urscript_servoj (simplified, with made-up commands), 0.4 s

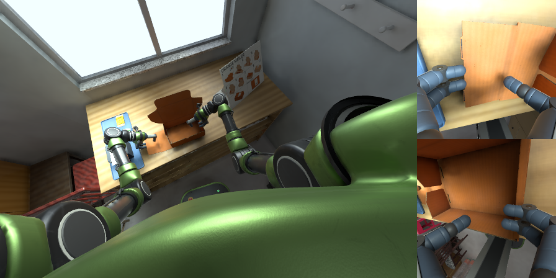R joints 0 13 82 66 -97 88, 535 -63 868, 1 43 -90, 13 -90 -42, 44, tips 0 -31 129, 12 32 131, -12 29 131. L joints 18 13 76 52 -98 82, 532 246 803, 3 -22 -97, 11 -97 23, 53, tips 0 33 129, 12 -37 131, -12 -37 131. Torso joints 664. Base. Camera 86 -15 1647, 40 -12 -91, -29 -96 0
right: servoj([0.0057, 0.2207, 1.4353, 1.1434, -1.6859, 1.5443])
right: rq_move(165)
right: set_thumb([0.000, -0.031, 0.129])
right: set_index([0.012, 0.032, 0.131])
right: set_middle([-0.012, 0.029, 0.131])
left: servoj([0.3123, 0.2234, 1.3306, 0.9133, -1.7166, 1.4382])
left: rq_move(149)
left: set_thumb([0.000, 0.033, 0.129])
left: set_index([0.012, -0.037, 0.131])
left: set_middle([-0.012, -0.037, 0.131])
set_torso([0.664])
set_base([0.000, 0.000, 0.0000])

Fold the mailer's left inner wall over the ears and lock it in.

right: servoj([0.0155, 0.2290, 1.3754, 1.1741, -1.6821, 1.4899])
right: rq_move(151)
right: set_thumb([0.000, -0.032, 0.129])
right: set_index([0.012, 0.033, 0.131])
right: set_middle([-0.012, 0.042, 0.136])
left: servoj([0.3277, 0.2230, 1.3851, 1.1543, -1.7768, 1.5204])
left: rq_move(166)
left: set_index([0.012, -0.028, 0.129])
left: set_middle([-0.012, -0.028, 0.129])
set_torso([0.663])
set_base([0.000, 0.000, -0.0004])
